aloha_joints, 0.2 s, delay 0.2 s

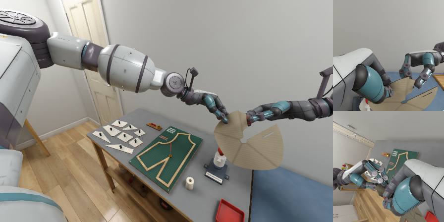R joints 101 40 -63 92 130 -73 54, 660 9 426, -76 62 -20, 61 57 -55, 0, tips 22 47 152, 29 65 153, 6 66 154. L joints -18 126 38 119 141 -12 39, 664 86 400, -16 -82 -54, -99 11 13, 0, tips 19 -48 153, 25 -63 154, 5 -65 153. Torso joints 462. Base. Camera 200 52 649, 72 50 -48, 57 -82 0
[-0.312, 2.193, 0.664, 2.083, 2.461, -0.211, 0.672, 0.00, 0.019, -0.048, 0.153, 0.025, -0.063, 0.154, 0.005, -0.065, 0.153, 1.763, 0.700, -1.103, 1.610, 2.269, -1.279, 0.946, 0.00, 0.022, 0.047, 0.152, 0.029, 0.065, 0.153, 0.006, 0.066, 0.154, 0.462, 0.000, 0.000, 0.000]

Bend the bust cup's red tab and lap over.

[-0.312, 2.192, 0.663, 2.084, 2.461, -0.209, 0.672, 0.00, 0.023, -0.068, 0.144, 0.028, -0.045, 0.147, 0.006, -0.061, 0.151, 1.753, 0.661, -1.102, 1.546, 2.330, -1.350, 0.902, 0.00, 0.023, 0.054, 0.149, 0.029, 0.061, 0.152, 0.006, 0.062, 0.152, 0.463, 0.000, 0.000, 0.000]
